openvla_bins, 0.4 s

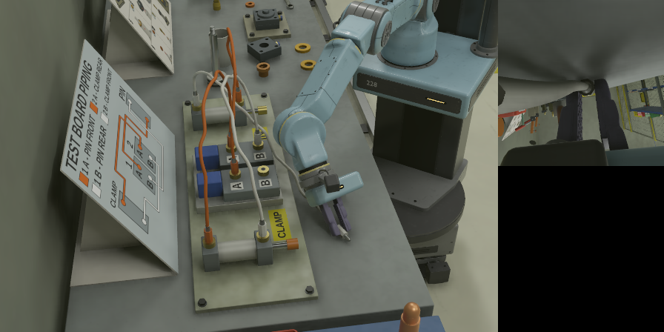R 164 117 1266, 36 93 -4, 88 -33 35, 13. Base. Camera 909, -5 -78 -63

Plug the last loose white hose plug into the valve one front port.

128 124 125 128 128 128 0 128 128 128
